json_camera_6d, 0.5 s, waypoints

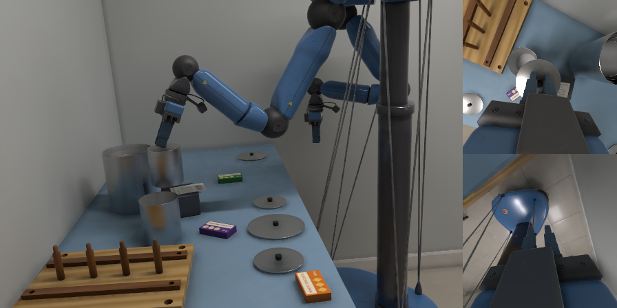R 363 -63 1918, 8 96 26, 28 -28 92, 21. L -205 -35 1308, -34 93 15, -26 -24 94, 16. Base. Camera 574, -8 -96 -27
{"right": {"position": [0.363, -0.063, 1.918], "rotation": [-0.956, -0.005, 0.294, 0.284, -0.275, 0.918], "gripper": 0.021}, "left": {"position": [-0.205, -0.035, 1.308], "rotation": [-0.906, -0.277, -0.319, -0.256, -0.240, 0.936], "gripper": 0.016}, "base": [0.000, 0.000, 0.000]}

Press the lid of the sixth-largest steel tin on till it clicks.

{"right": {"position": [0.363, -0.063, 1.918], "rotation": [-0.956, -0.005, 0.294, 0.284, -0.275, 0.918], "gripper": 0.021}, "left": {"position": [-0.224, -0.015, 1.249], "rotation": [-0.873, -0.253, -0.418, -0.370, -0.216, 0.904], "gripper": 0.000}, "base": [0.000, 0.000, 0.000]}
